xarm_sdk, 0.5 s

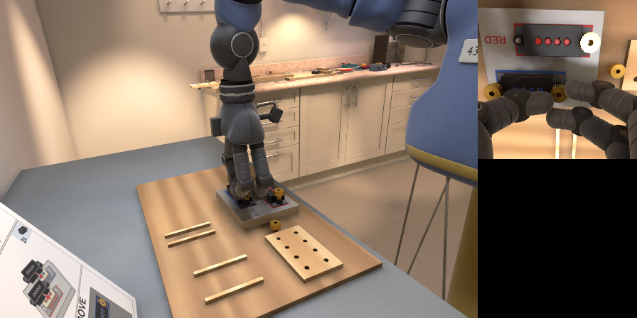R 584 -145 56, 0 -1 -100, -2 100 -1, 1, tips 0 -15 159, 15 17 161, -15 -1 155. Camera 749 333 319, -30 -89 -36, -94 34 -6
arm.set_servo_cartesian([583.7, -144.8, 55.5, -179.7, 0.1, -178.6])
arm.set_gripper_position(6)
arm.move_thumb(0.0, -15.5, 159.0)
arm.move_index(15.2, 16.8, 161.5)
arm.move_middle(-15.2, -0.6, 154.7)

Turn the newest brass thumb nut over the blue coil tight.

arm.set_servo_cartesian([583.7, -146.8, 54.4, -179.9, 0.2, -201.8])
arm.set_gripper_position(0)
arm.move_thumb(0.0, -1.8, 150.3)
arm.move_index(15.2, 0.7, 152.8)
arm.move_middle(-15.2, -0.9, 154.1)
